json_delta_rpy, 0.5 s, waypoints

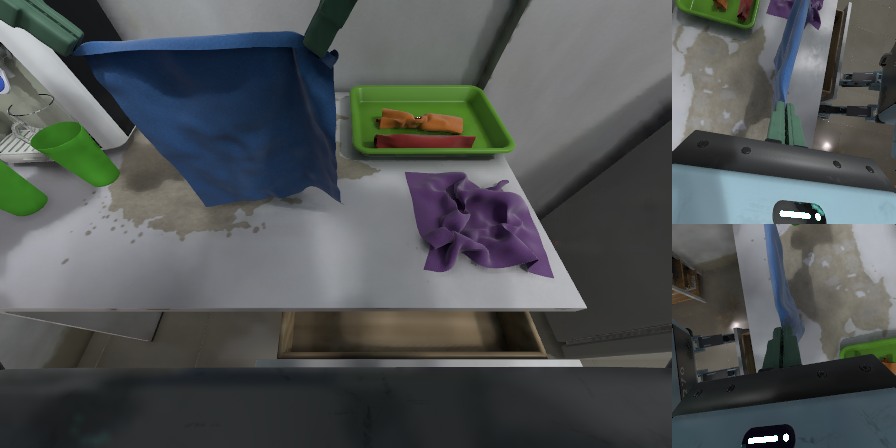R 490 14 407, -1 57 -82, 100 0 0, 2. L 492 247 408, 0 -57 -82, -100 -1 0, 2. Base. Head 0 57. Camera 234 0 495, 54 0 -84, 0 -100 0

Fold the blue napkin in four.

{"right": {"position": {"x": -29.7, "y": -1.1, "z": -24.8}, "rotation": {"roll": 0.0, "pitch": -0.1, "yaw": 0.0}, "grip": 0.04}, "left": {"position": {"x": -30.3, "y": 0.3, "z": -24.4}, "rotation": {"roll": 0.3, "pitch": 0.1, "yaw": 0.0}, "grip": 0.03}, "head": {"pan": -0.1, "tilt": -0.1}}
